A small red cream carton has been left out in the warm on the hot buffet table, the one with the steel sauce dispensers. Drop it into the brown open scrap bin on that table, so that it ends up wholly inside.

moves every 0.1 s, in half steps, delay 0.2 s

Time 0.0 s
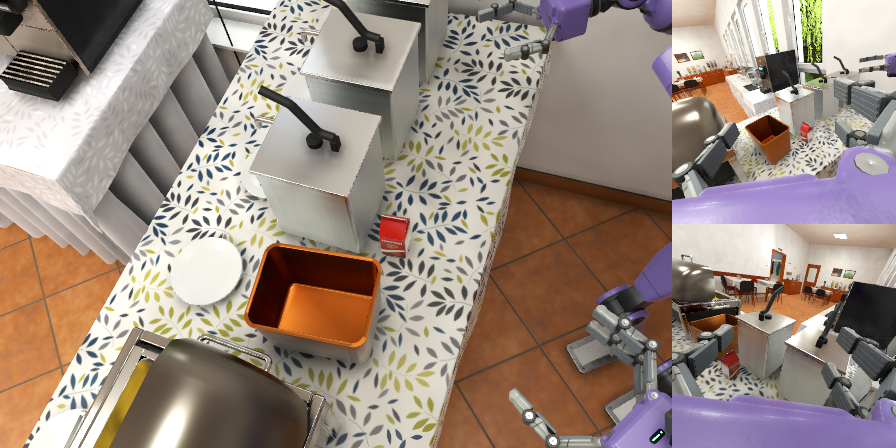C560 R544702457402507479479505598128e684721457 L541684302439507579579495561128e637740249

hold
L496510514498498497500
L489528534494494494500
L481544555491490489500
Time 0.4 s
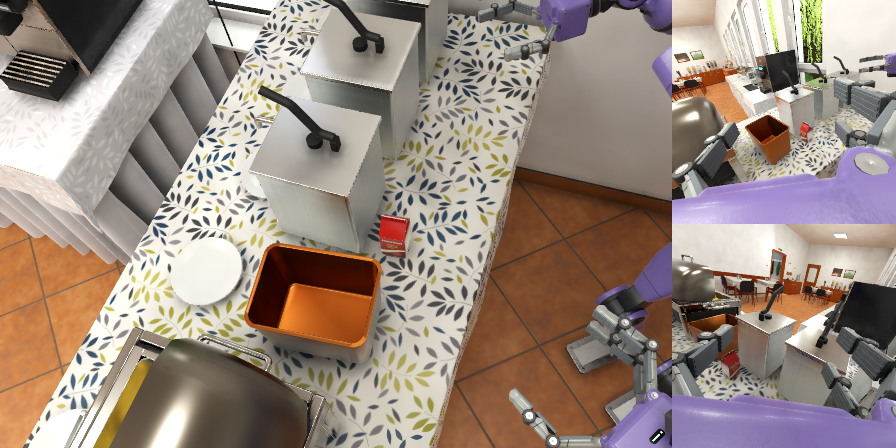C560 R544702457402507479479505598128e684721457 L540685303439508579578495562128e637740249

L479558572489488485500
L478562582487486485500e478508517
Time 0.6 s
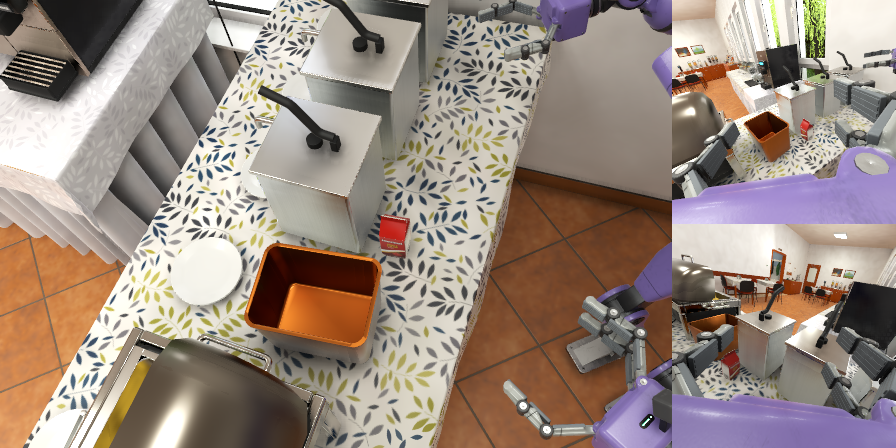C560 R544702457402507479479505598128e684721457 L538690309436513576576494565128e637740250

L477562585486486483500e465512527
L479562584487486482500e456514536
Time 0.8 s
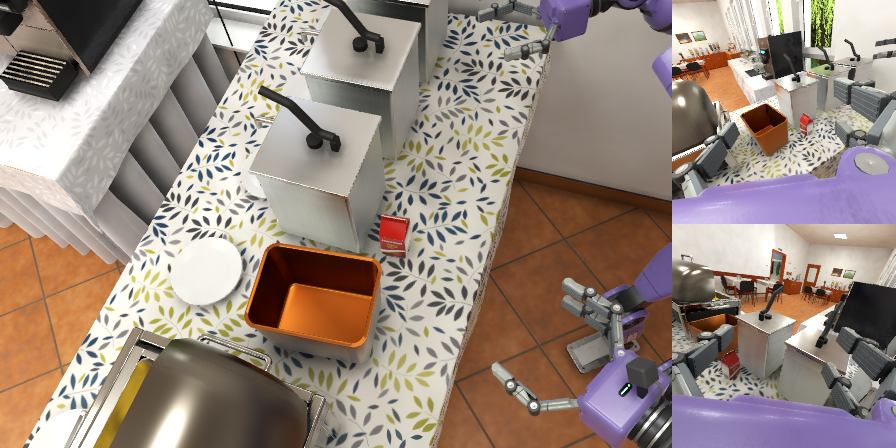C560 R544702457402507479479505598128e684721457 L536697318433521572572493569128e635741251

L480564585487486482500
L480564585486486483500
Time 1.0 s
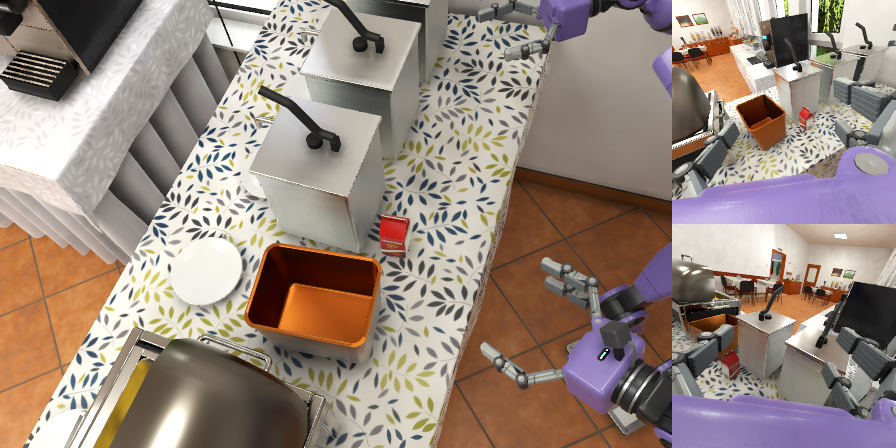C560 R544702457402507479479505598128e684721457 L533704328431529567568491573128e630743256

L480562585486486483500
L480562585487486482500
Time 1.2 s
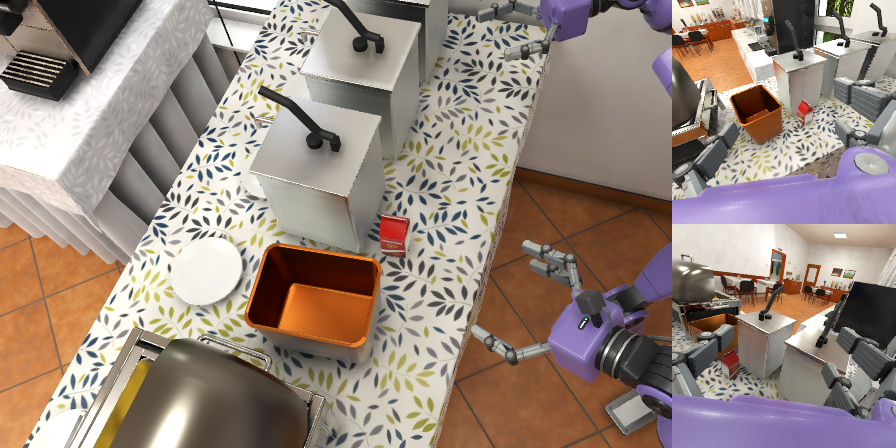C560 R544702457402507479480505598128e684721457 L531711337430536561563491577128e624745261

L477562585488486484500
L476564583487486485500
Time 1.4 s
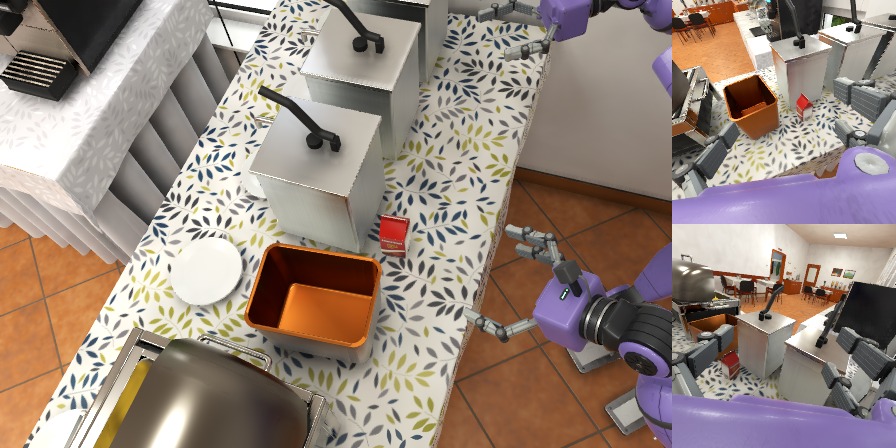C560 R544702457402507479480505598128e684721457 L528718347429544555558491581128e618746269

L478566582486488483500
L477566580487488482500
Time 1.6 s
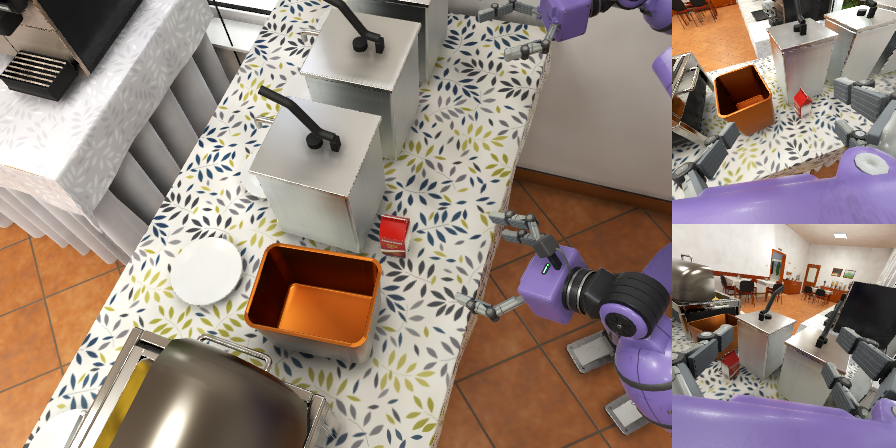C560 R544702457402507479480505598128e684721457 L526725356429551549553492585128e613748278

L474568579487486482500
L473568578487486482500e453486571
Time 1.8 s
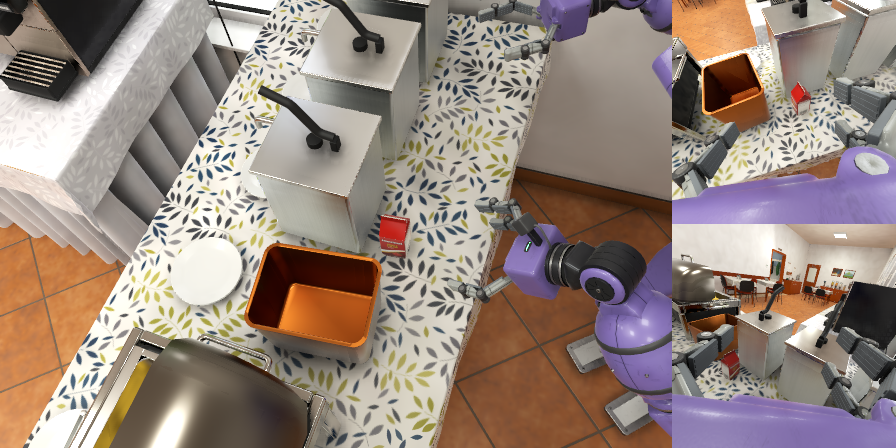C560 R544702457402507479480505598128e684721457 L523733365431558543548493587128e608748287

L470570577487486482500e439464546
L467572572486486483500e431448537
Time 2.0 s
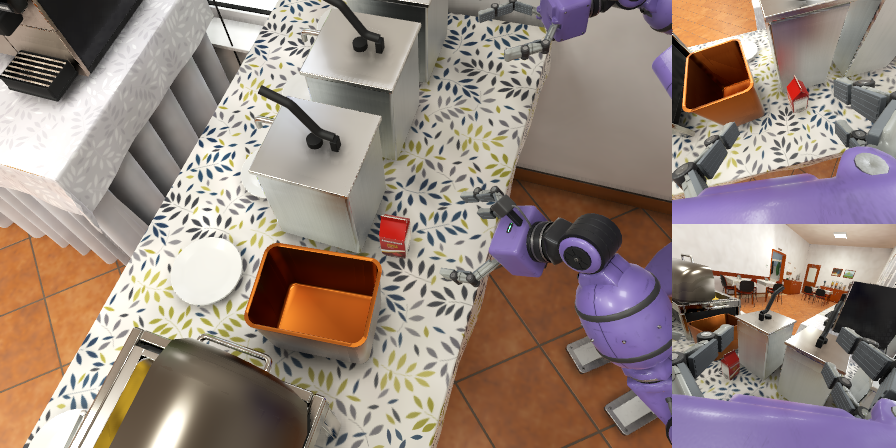C560 R544702457402507479480505598128e684721457 L520740374433565536543494590128e603747295

L464574566486488483500e430440540
L467566556489490485500e441444538
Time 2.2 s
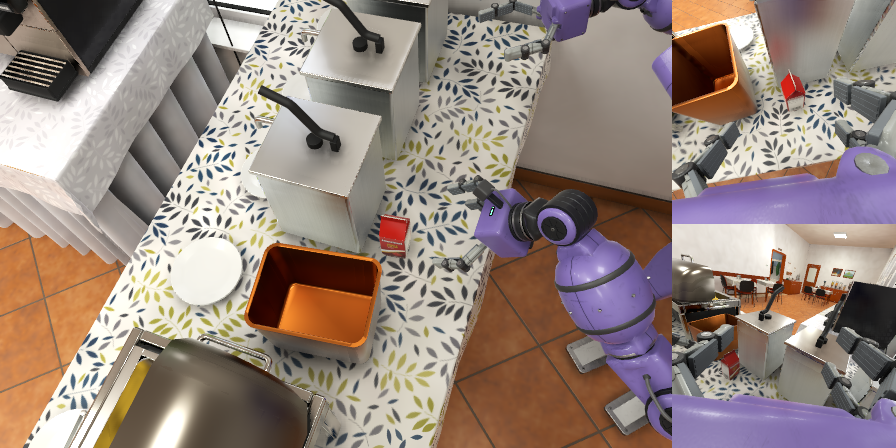C560 R544702457402507479480505598128e684721457 L516748383435571528537497593128e595741300

L474550540493492488500e456454532
L485530522498496492500e474470519
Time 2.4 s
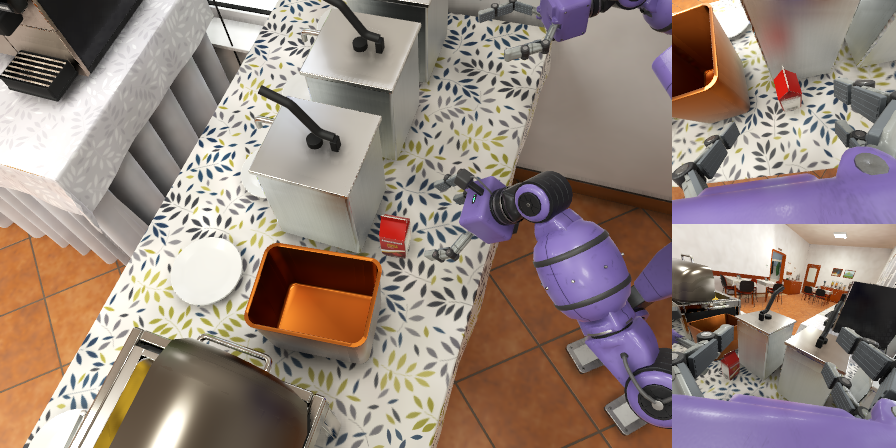C560 R543702457402507479480505598128e684721457 L512756389438575522532500595128e588735304

Le489486504
L499502498
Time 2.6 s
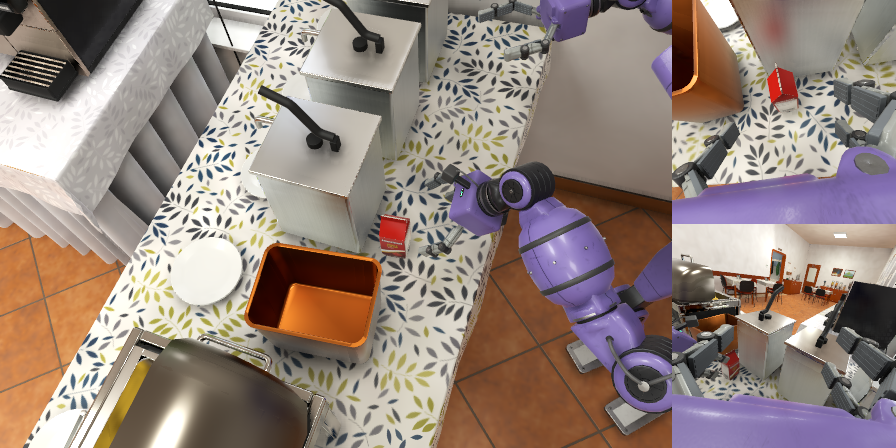C560 R544702457402507479479505598128e684721457 L510760392440577519530500595128e585731307

L499500498500500500500
hold
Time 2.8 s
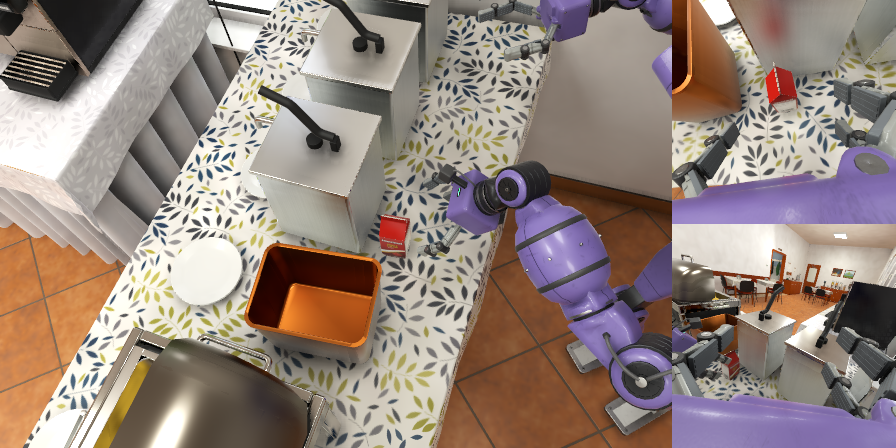C560 R544702457402507479479505598128e684721457 L510760392440578519530500595128e585731307

hold
L484518504e488486500
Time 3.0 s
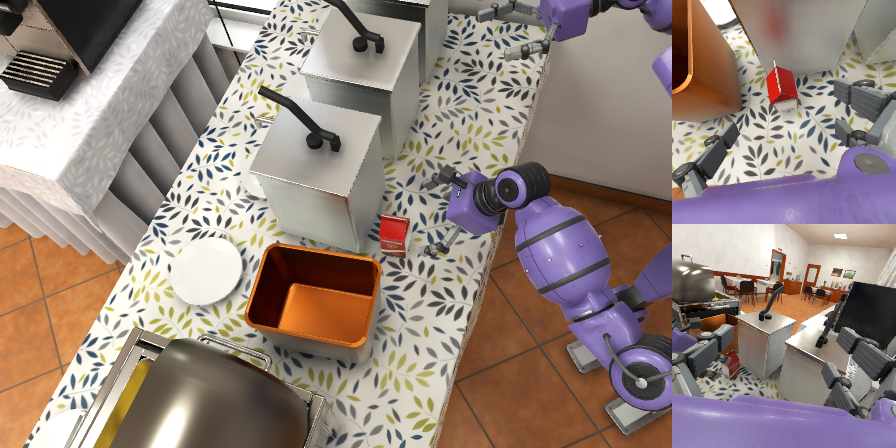C560 R544702457402507479479505598128e684721457 L510760392440578519530500595128e585731307

L459546509e470462501
L443564514e464448509
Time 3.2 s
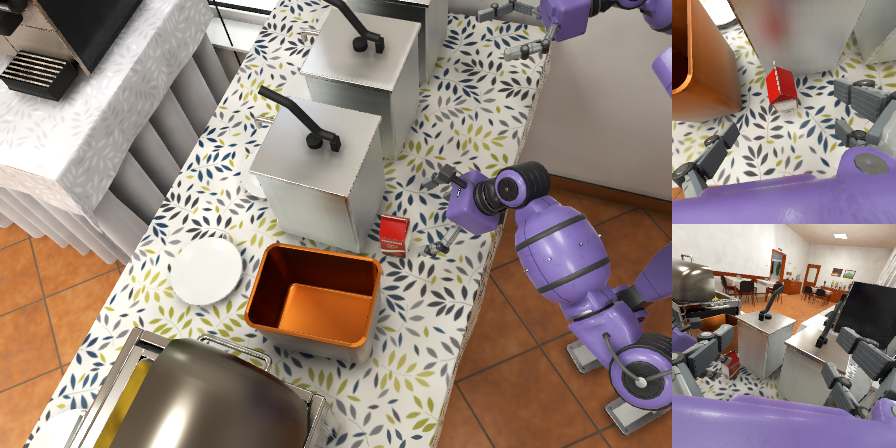C560 R544702457402507479479505598128e684721457 L509761392440578519530500595128e584730307

L438568517e465444524
L446560515e476460534
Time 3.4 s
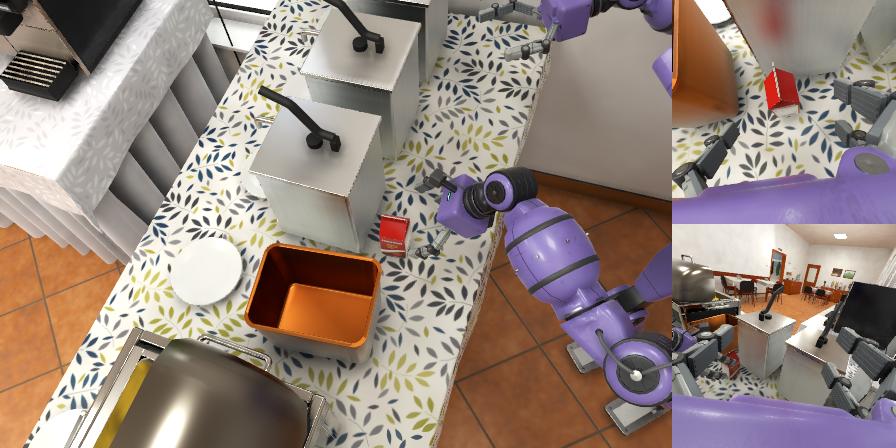C560 R544702457402507479479505598128e684721457 L502769394440578518530501595128e580724308

L458548510e491484537
L474532508
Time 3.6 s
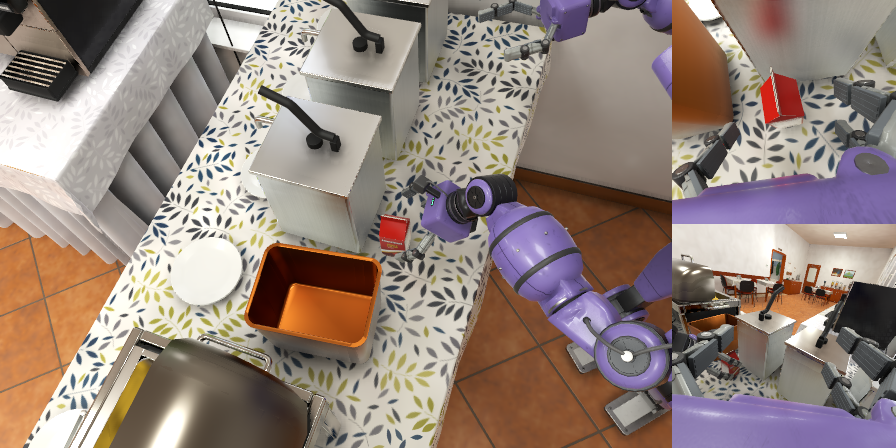C560 R543702457402507479480505598128e684721457 L496775396440578518530501595128e577719312

L489512504
hold
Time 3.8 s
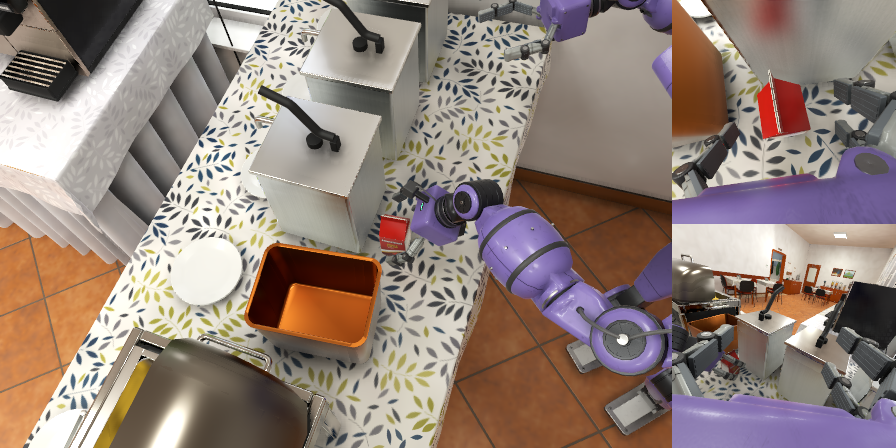C560 R544702457402507479479505598128e684721457 L493779397440578519530500595128e577719316

L500500500
L502502499500500500460
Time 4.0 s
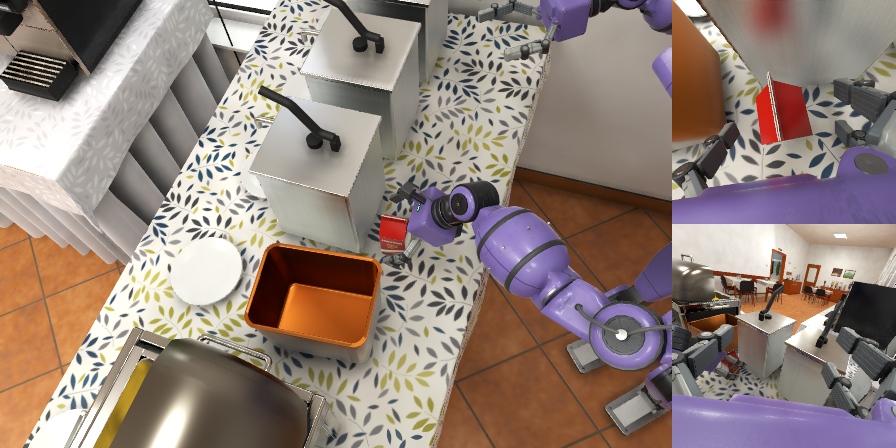C560 R544702457402507479479505598128e684721457 L492779397440578519530500595128e577719316

L500500500500500500460
L500500500500500500460
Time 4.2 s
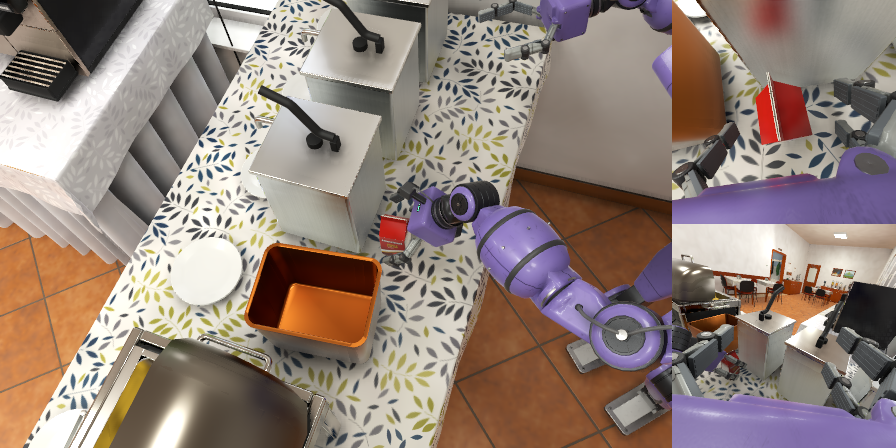C560 R544702457402507479479505598128e684721457 L493780397440578519530500595128e577719316

hold
hold
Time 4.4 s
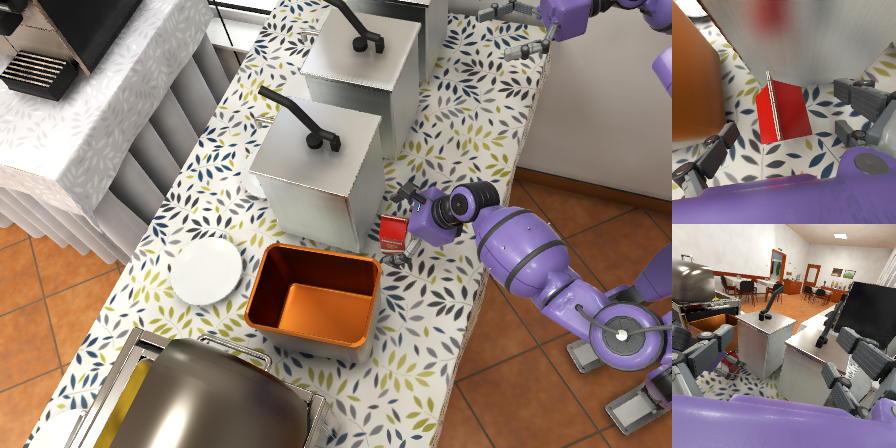C560 R544702457402507479479505598128e684721457 L493779397440578519530500595127e577719316

L500500500500500500460
L500500500500500500460
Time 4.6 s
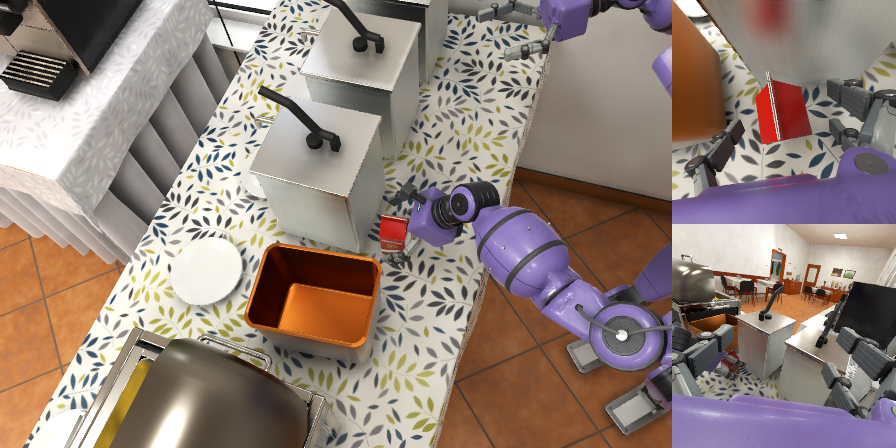C560 R544702457402507479479505598128e684721457 L493780397440578519530500595099e577719316

L500500500500500500472
hold
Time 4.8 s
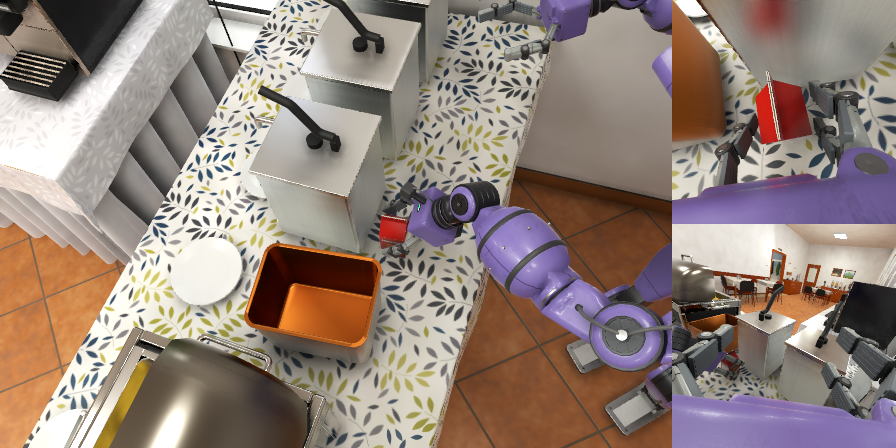C560 R544702457402507479479505598128e684721457 L493780397440578519530500595066e577719316

hold
hold
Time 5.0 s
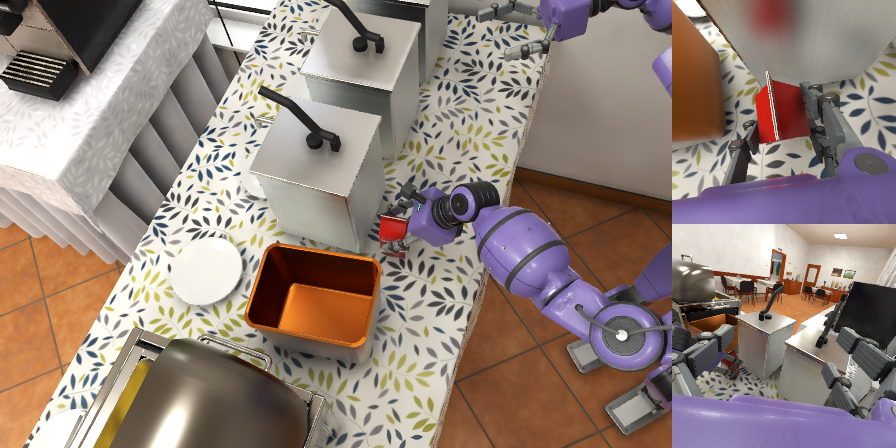C560 R544702457402507479479505598128e684721457 L493780397440578519530500595056e577719316

L502484496500500500495
L506456494
L510424490
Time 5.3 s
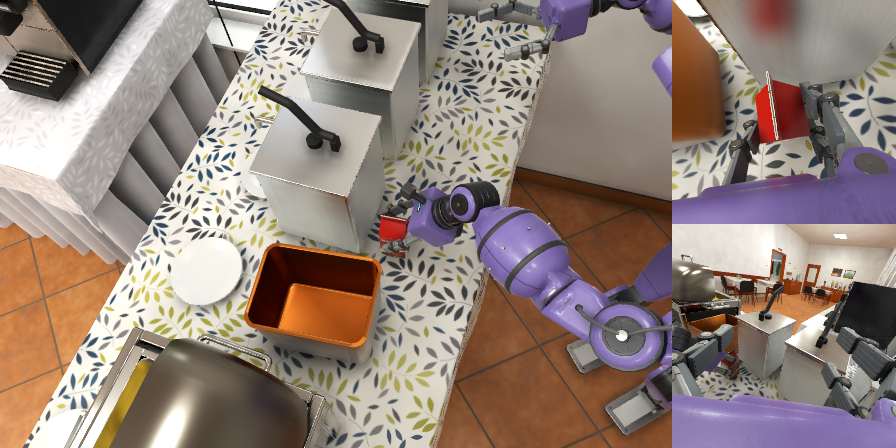C560 R544702457402507479479505598128e684721457 L493779397440578519530500595056e577719315

L513404483
L512396477500498500500
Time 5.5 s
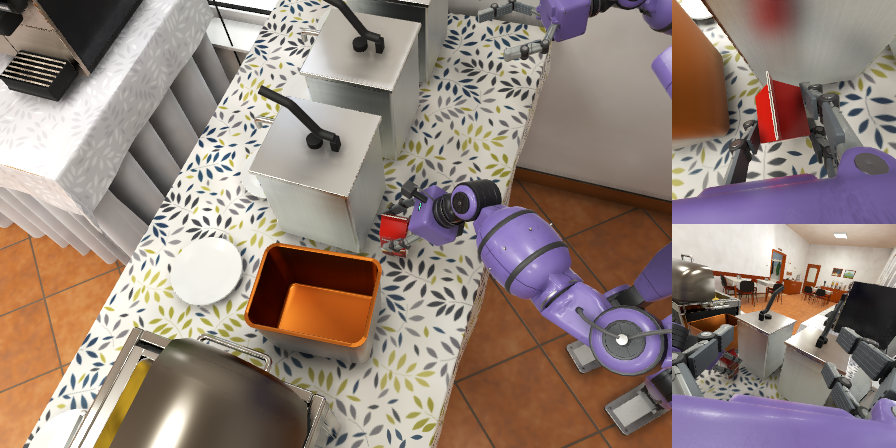C560 R543702457402507479479505598128e684721457 L494773396440578519530500595056e575716312

L507394473
L504396466500498500500
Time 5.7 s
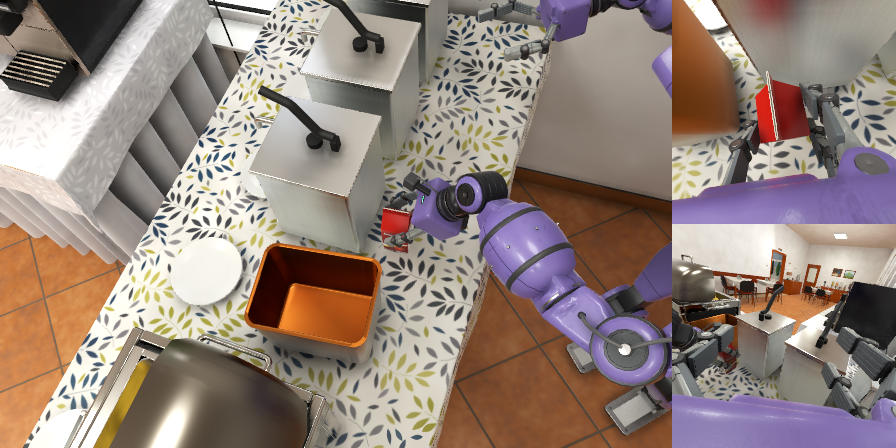C560 R544702457402507479479505598128e684721457 L495762393440578519530500595056e573712307

L497398458
L485406449500498500500
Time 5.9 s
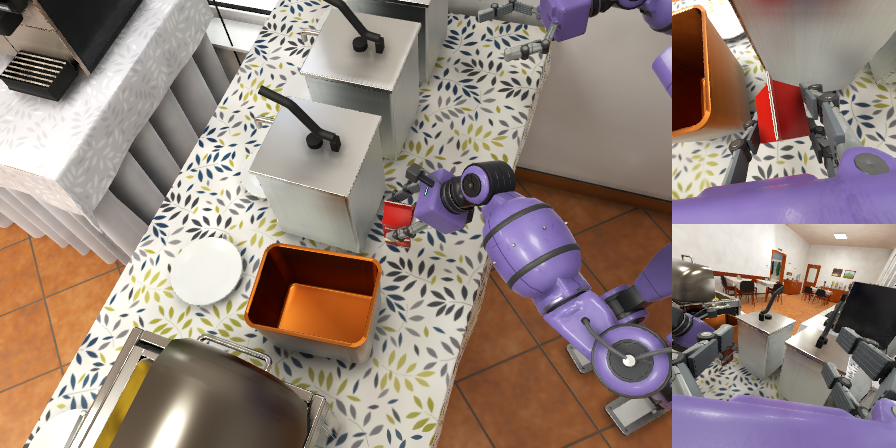C560 R543702457402507479479505598128e684721457 L496751390440578519529500596056e572707303

L472418438
L454436432500498500500
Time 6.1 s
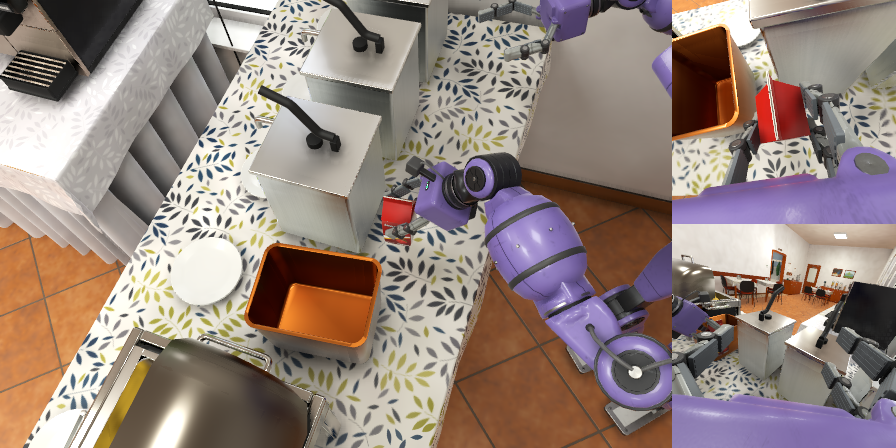C560 R544702457402507479479505598128e684721457 L495740385440578518529500596056e570702298

L438454427500496500500
L425474430
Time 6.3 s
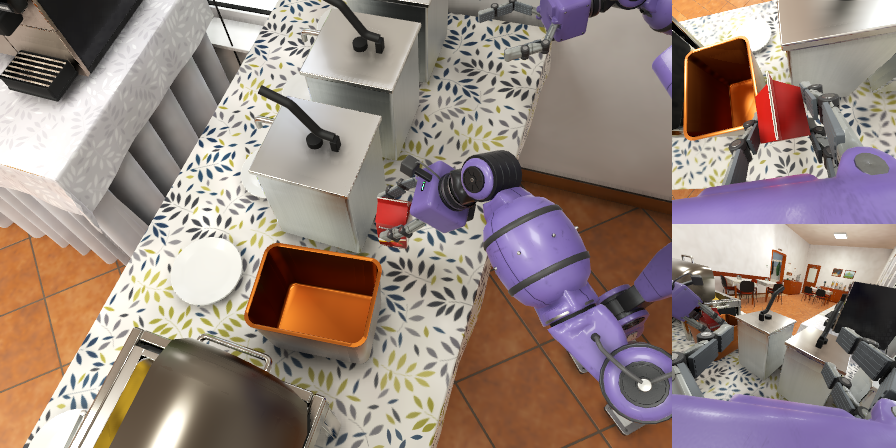C560 R544702457402507479479505598128e684721457 L492732378440578518528500596056e570698294

L418490436
L413502441
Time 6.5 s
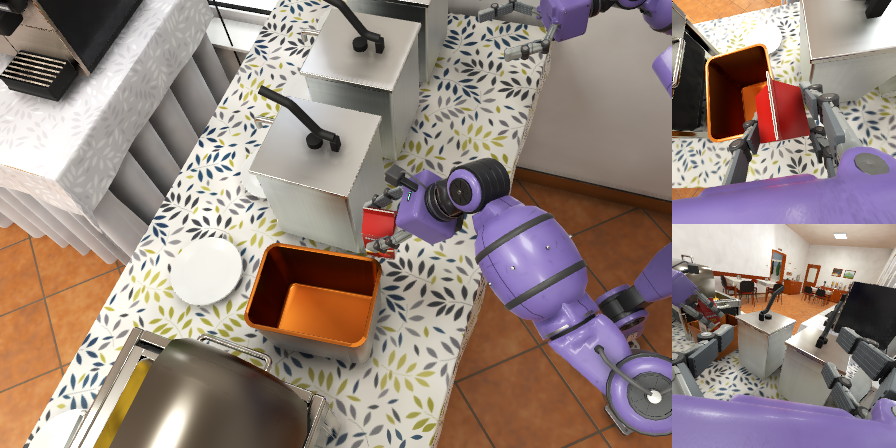C560 R544702457402507479479505598128e684721457 L484728370440578517527500596056e569695292

L410508448499498503500
L419508459499496503500
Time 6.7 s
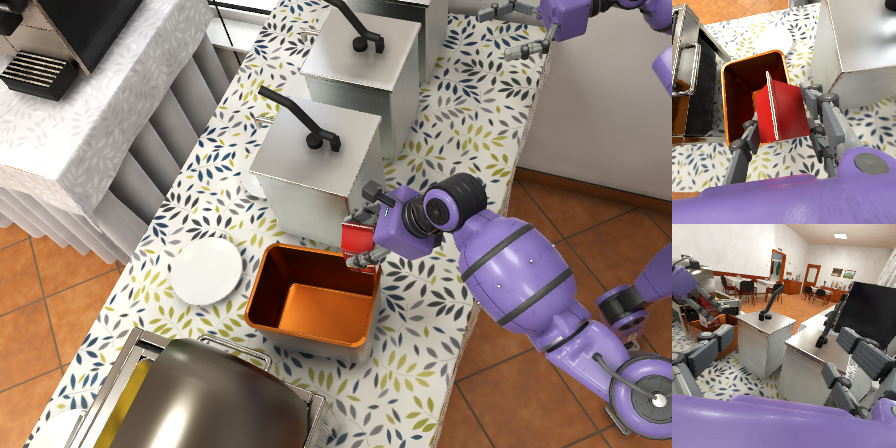C560 R544702457402507479479505598128e684721457 L474728363440578517527500596056e569693292

L439506473
L463502487
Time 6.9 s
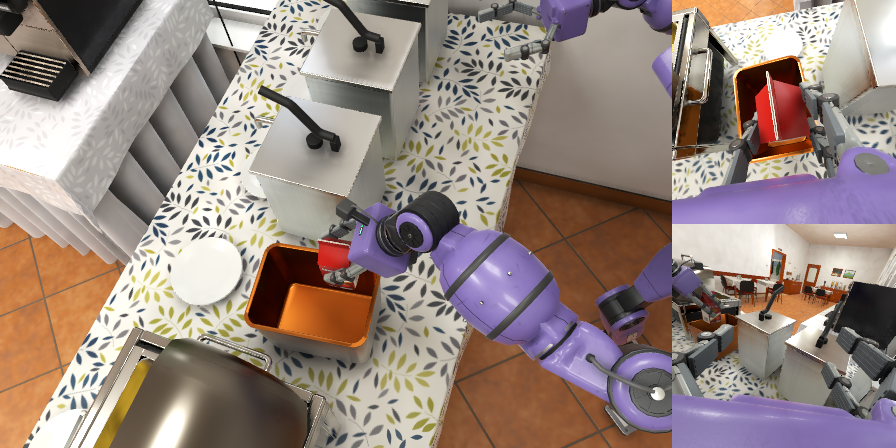C560 R543702457402507479479505598128e684721457 L464729357440578516526500597056e567691297

hold
L500498500
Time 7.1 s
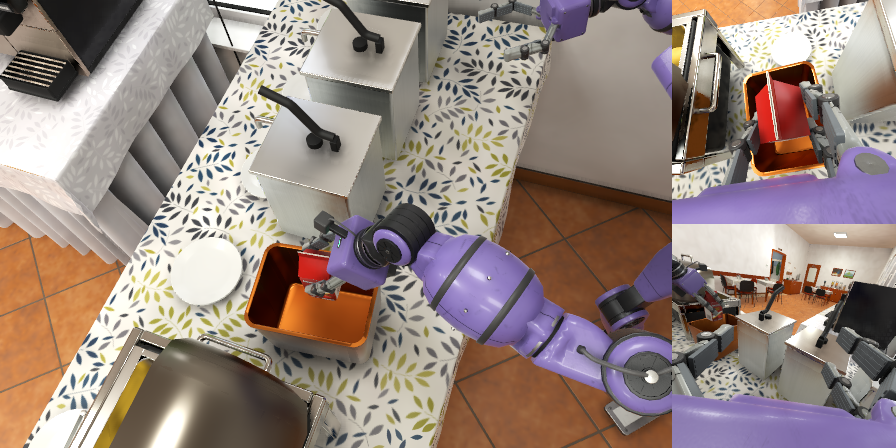C560 R543702457402507479479505598128e684721457 L458730354439578516525500597056e567689300

hold
hold
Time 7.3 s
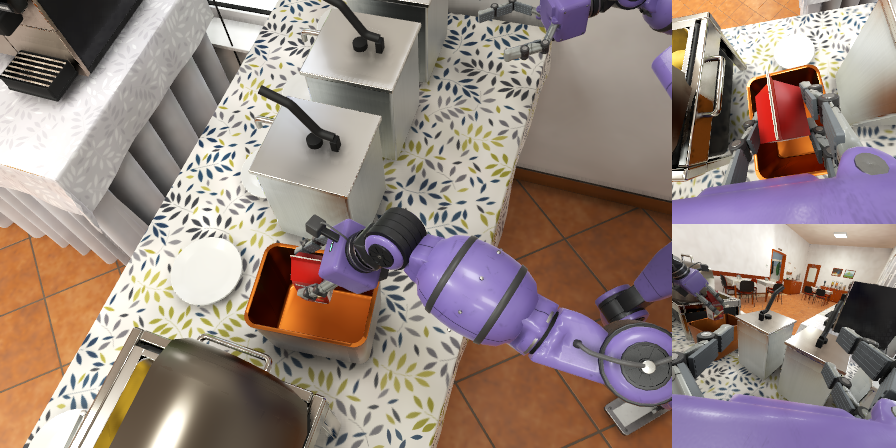C560 R543702457402507479479505598128e684721457 L457730354439578516525500597056e566689300

L501524502
L501564502
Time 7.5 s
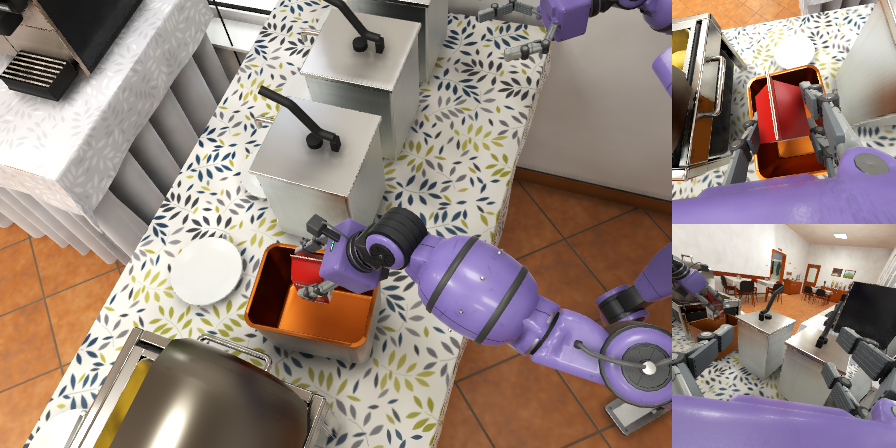C560 R544702457402507479479505598128e684721457 L457730354439578516525500597056e567689300

L500594500
L500598500
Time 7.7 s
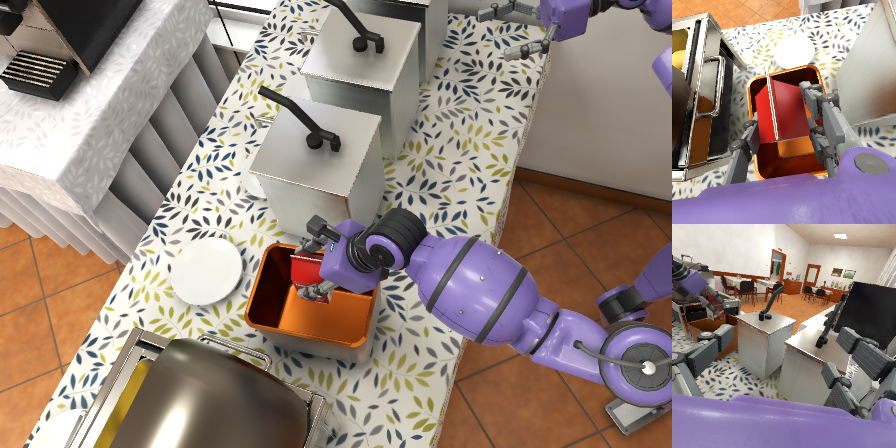C560 R544702457402507479479505598128e684721457 L457734354439578516525500597056e567693301

L502590499
L503576501
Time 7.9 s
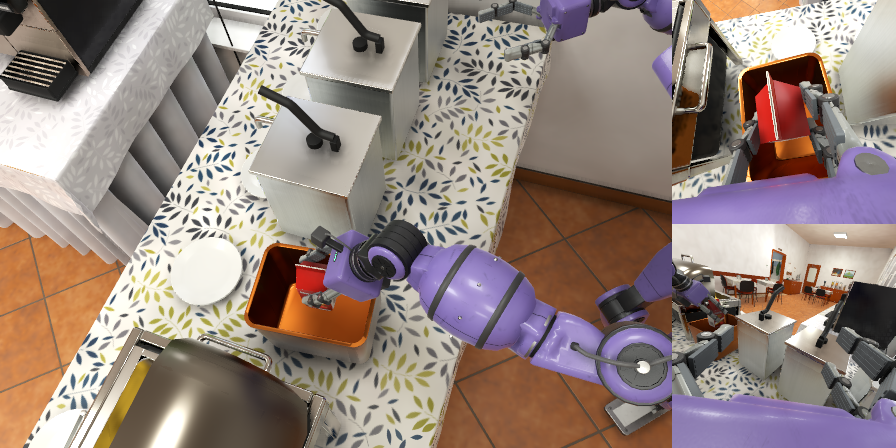C560 R543702457402507479479505598128e684721457 L457745354439578516525500597056e568698303

L503550501
L501520502
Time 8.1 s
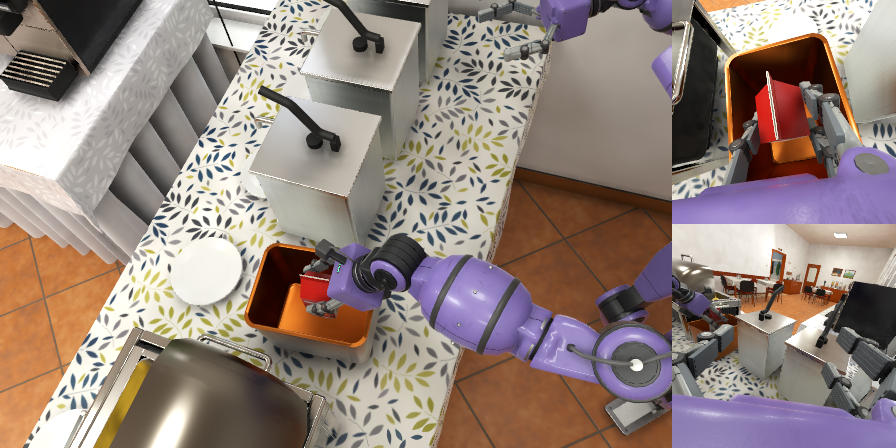C560 R543702457402507479479505598128e684721457 L457755354439578516525500597056e569702305

hold
hold
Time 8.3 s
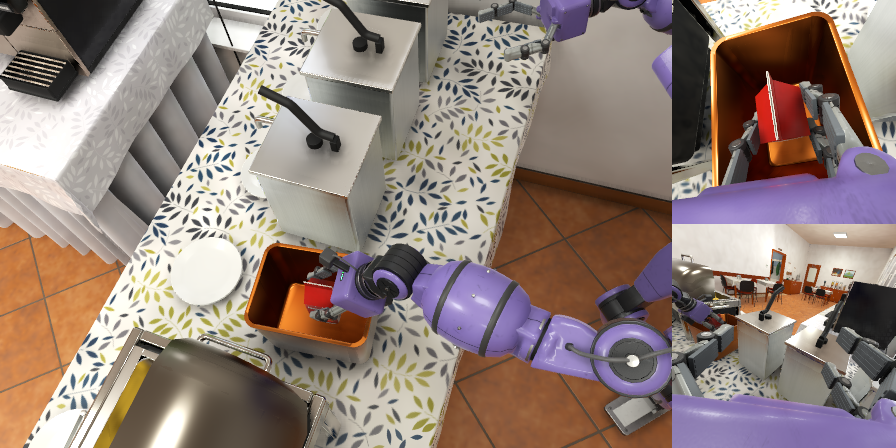C560 R543702457402507479479505598128e684721457 L457760354439578516525500597056e570703306

L502496499500500500531
L500498500
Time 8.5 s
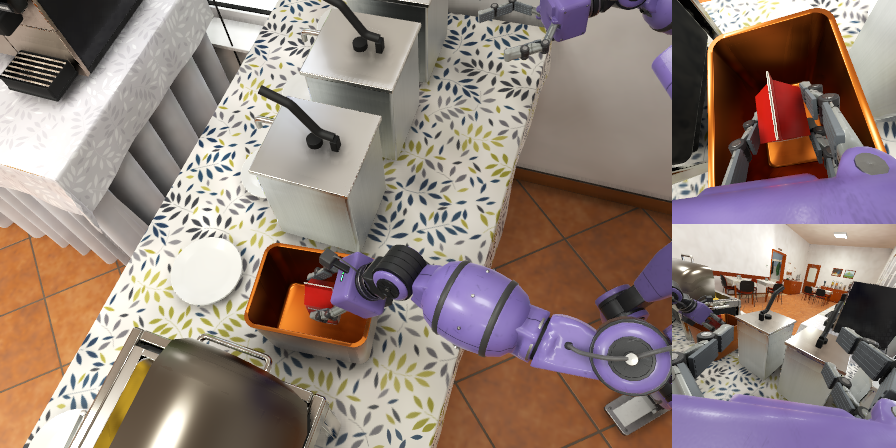C560 R543702457402507479479505598128e684721457 L457760354439578516525500597056e570703306

hold
hold
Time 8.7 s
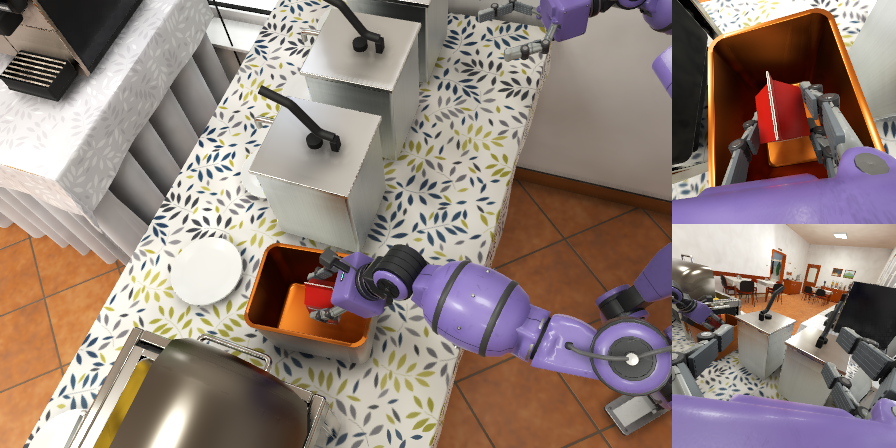C560 R543702457402507479479505598128e684721457 L457760354439578516525500597056e570703306

hold
hold
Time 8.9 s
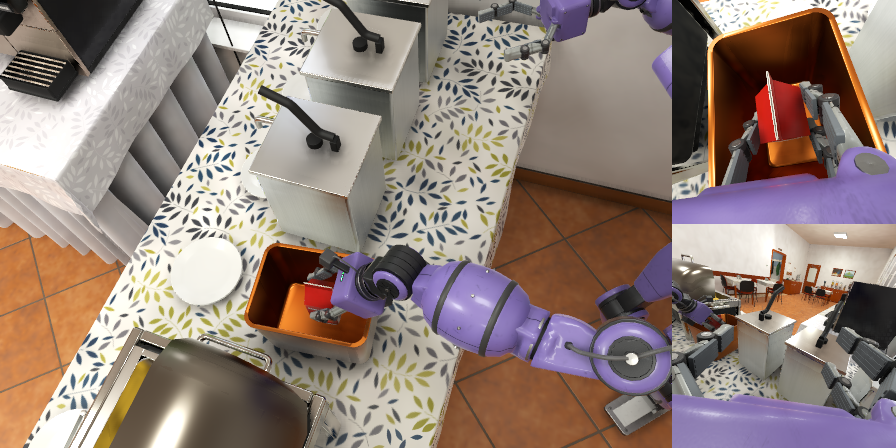C560 R543702457402507479479505598128e684721457 L457760354439578516525500597057e570703306

hold
hold
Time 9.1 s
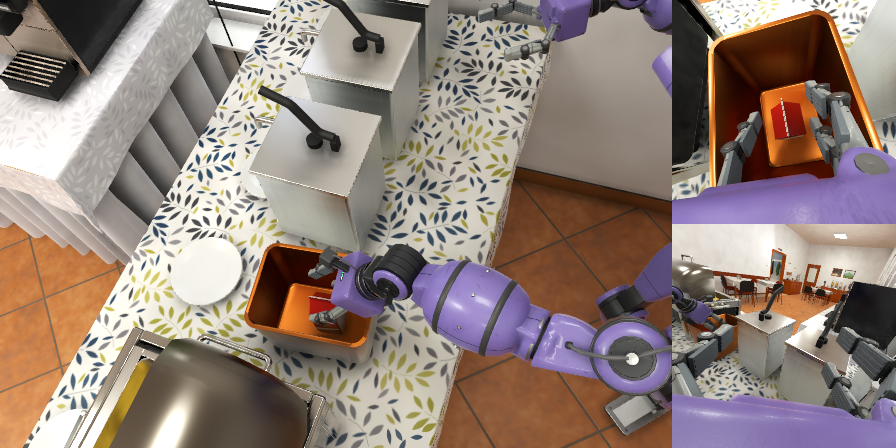C560 R544702457402507479479505598128e684721457 L457759354439577516525500597085e570703306

hold
L508482498
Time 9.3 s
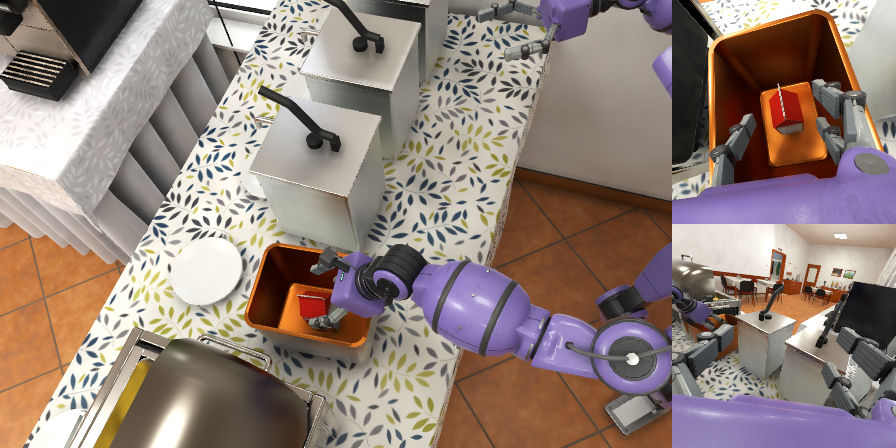C560 R544702457402507479479505598128e684721457 L457760354439578516525500597087e570703306

L518454495
L529432490
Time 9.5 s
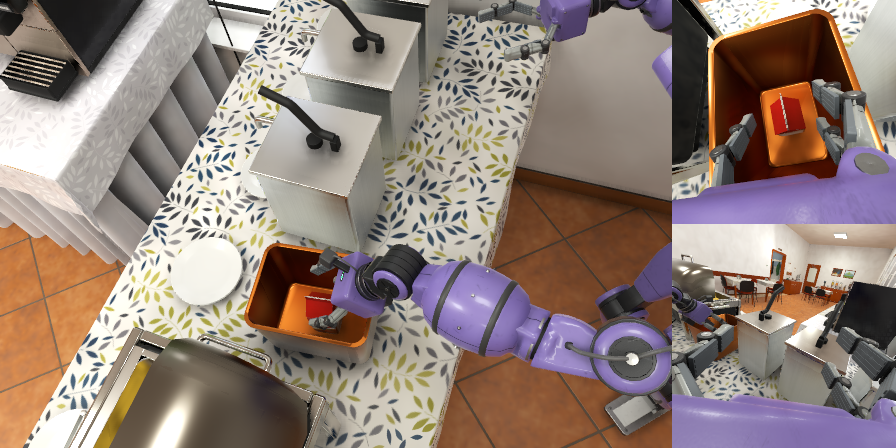C560 R544702457402507479479505598128e684721457 L458759354439578516525500597087e570703304

L540418489
L547414489
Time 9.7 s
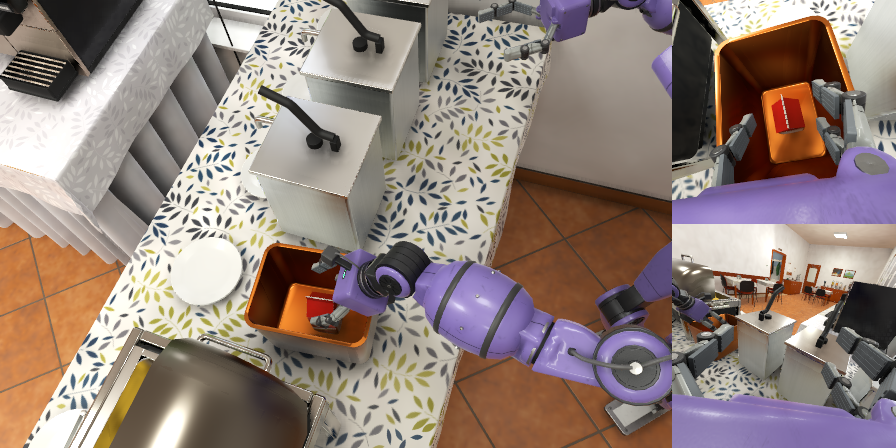C560 R543702457402507479479505598128e684721457 L460753353439577516525500597087e570701298

L553416488
L552426486
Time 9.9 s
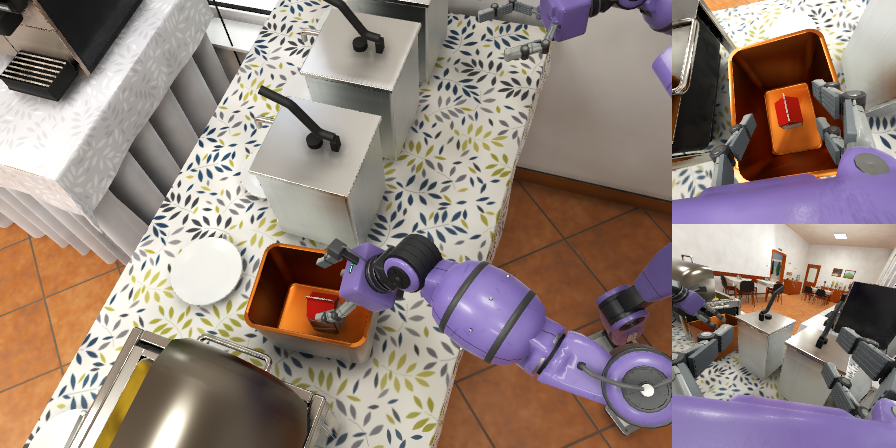C560 R544702457402507479479505598128e684721457 L465743352438577515525500597087e571698290

L548438487
L534460492
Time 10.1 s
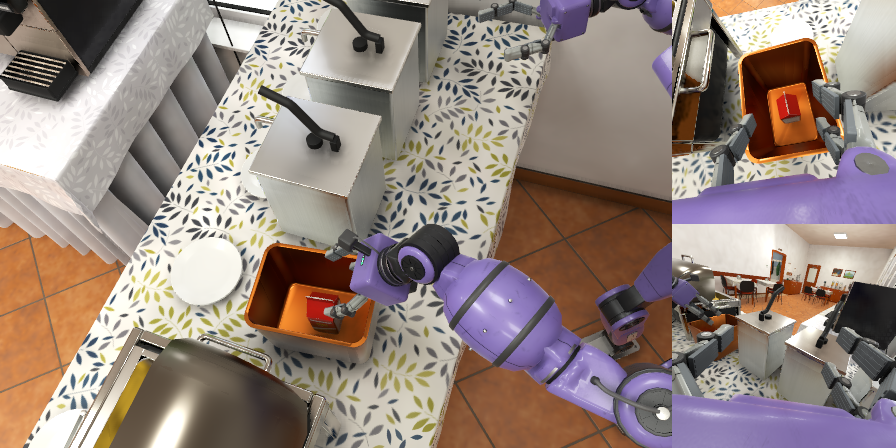C560 R544702457402507479479505598128e684721457 L471734351438577516525500597087e572696284

L515484498
hold
